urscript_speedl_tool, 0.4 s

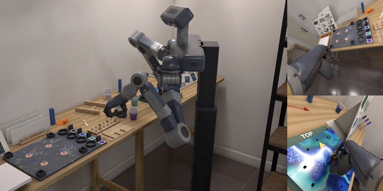R 132 892 2317, 1 100 0, 33 0 94, 17, tips 17 25 106, 17 69 107, 7 44 70, -10 41 61, -22 40 55. L -129 660 1388, 0 100 0, 99 0 -12, 15, tips 17 -26 107, 17 -68 108, 6 -44 74, -10 -40 66, -21 -39 60. Base. Camera 934, 0 36 93, 100 0 0

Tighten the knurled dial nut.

speedl(in_tool([0.008, 0.003, 0.001, -0.01, 0.00, -2.09]), a=5) # right
rq_move(210) # right
set_thumb([0.000, 0.000, 0.000]) # right
set_index([0.000, 0.000, 0.000]) # right
set_middle([0.000, -0.002, 0.002]) # right
set_ring([0.000, 0.000, 0.000]) # right
set_little([0.002, 0.001, 0.005]) # right
speedl(in_tool([0.000, -0.001, 0.000, 0.00, 0.00, 0.00]), a=5) # left
rq_move(215) # left
set_thumb([0.000, 0.000, 0.000]) # left
set_index([0.000, 0.000, 0.000]) # left
set_middle([0.000, 0.000, 0.000]) # left
set_ring([0.000, 0.000, 0.000]) # left
set_little([0.000, 0.000, 0.000]) # left
set_base([0.000, 0.000, 0.000])
